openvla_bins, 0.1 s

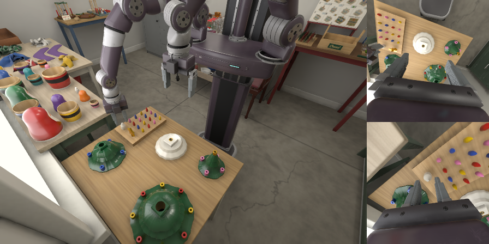R -306 -11 803, -2 71 70, 91 -28 31, 36. L -16 -122 591, -1 71 70, 84 39 -38, 94. Base. Camera 1429, 1 -71 -70

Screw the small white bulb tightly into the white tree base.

127 133 133 128 128 128 96 128 128 128 128 128 128 255 128 128 128
